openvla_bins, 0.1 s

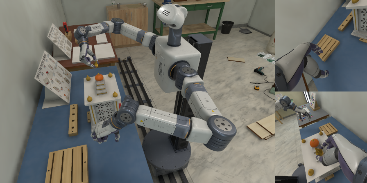R -258 -166 1072, 68 69 26, -42 65 -63, 11, tips 15 30 124, 15 66 125, 7 45 63, -10 42 56, -22 42 51. L -132 209 775, 1 78 62, 99 5 -9, 67, tips 15 -6 124, 24 -88 126, 6 -88 125, -10 -40 66, -21 -39 60. Base. Camera 895, -1 -78 -63

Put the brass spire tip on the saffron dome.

133 133 112 123 142 126 0 128 128 128 128 128 128 128 128 128 128 128 128 128 128 128 128 128 128 128 128 128 178 128 128 128 128 128 128 128 128 128 128 128 128 128 128 128 128 128 128
